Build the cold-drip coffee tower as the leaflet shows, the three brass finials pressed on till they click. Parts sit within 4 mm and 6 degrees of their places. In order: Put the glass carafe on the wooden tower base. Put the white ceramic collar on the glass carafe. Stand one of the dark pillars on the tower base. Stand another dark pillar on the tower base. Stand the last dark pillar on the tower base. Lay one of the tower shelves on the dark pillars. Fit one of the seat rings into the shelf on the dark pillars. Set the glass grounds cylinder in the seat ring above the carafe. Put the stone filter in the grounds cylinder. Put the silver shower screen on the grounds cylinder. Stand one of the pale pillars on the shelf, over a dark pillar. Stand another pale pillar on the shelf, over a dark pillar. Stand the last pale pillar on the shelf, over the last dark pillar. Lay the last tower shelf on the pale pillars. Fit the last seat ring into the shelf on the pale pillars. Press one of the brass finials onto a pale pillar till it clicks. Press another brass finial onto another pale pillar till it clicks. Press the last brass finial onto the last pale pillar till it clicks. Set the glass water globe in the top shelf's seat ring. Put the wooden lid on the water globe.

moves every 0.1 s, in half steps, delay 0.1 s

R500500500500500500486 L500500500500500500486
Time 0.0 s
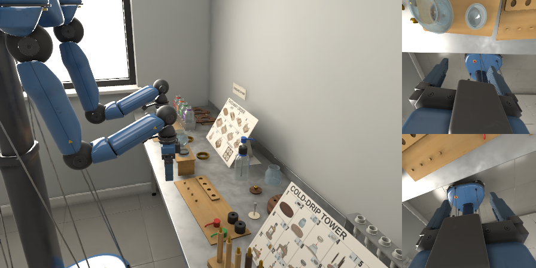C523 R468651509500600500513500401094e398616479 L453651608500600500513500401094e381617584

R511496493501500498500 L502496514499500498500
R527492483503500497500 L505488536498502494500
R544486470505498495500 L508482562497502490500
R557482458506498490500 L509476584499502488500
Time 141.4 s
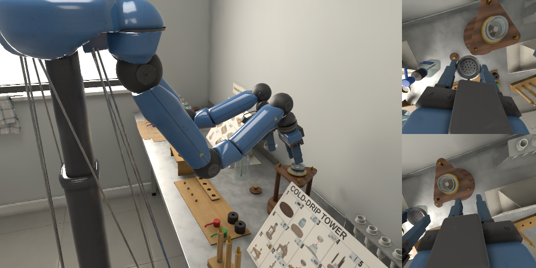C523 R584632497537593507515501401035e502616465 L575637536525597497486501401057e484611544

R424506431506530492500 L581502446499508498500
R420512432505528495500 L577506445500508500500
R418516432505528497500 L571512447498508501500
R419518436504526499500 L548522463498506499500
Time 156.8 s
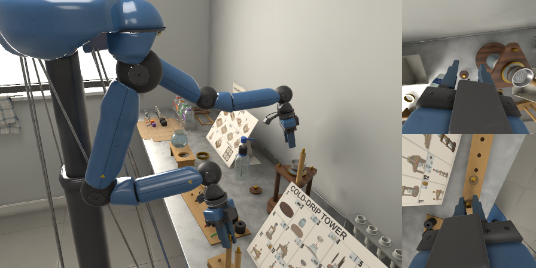C523 R520670435528593475432500427019e425623440 L599643559526597501500501400048e504589552

R529432546508488500500 L488500598500484500500
R542440568509478502500 L484500605500482500500
R553454583509468502500 L482502600500482500500
R557462591508464500500 L484500581500486500500
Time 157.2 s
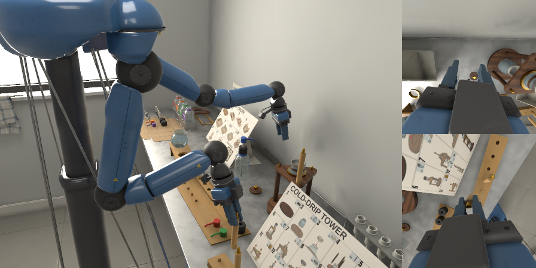C523 R527656447530594483442504418019e434626439 L596643580525597504513501401048e503589561

R556466589506464498500 L488498557502490499500
R554468589506464498500 L493498529
R553468592504464499500 L496500507
R553466592503464497500
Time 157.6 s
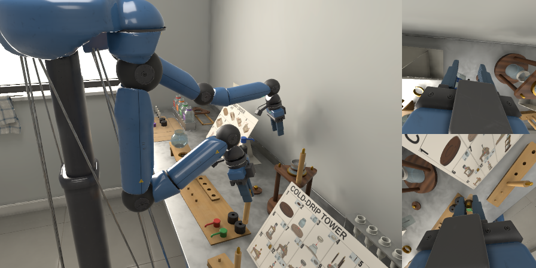C523 R540649467533594496467508406019e452630442 L594644591525597506519501402048e502589567

R551466592501464498500
R549464593501464496500
R549462593501464496500
R549460593499466496500
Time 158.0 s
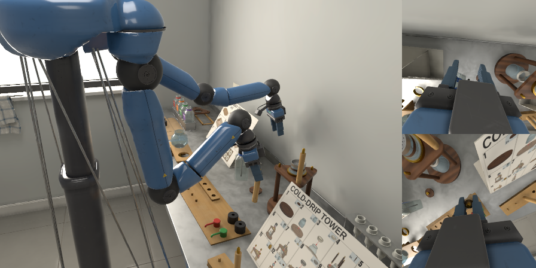C523 R551641488535593506494509401019e469629450 L594644590525597506519501402048e502589567

R546460591498468494500
R546458589498468494500
R548458589497468495500
R550456588497468495500
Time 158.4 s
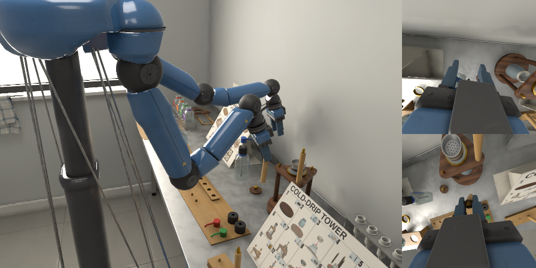C523 R562632508536592513520506402019e485624462 L594644590525597506519501402048e502589567

R551458586497468495500
R556462581495468495500
R560470571495470497500
R556486550496476501500
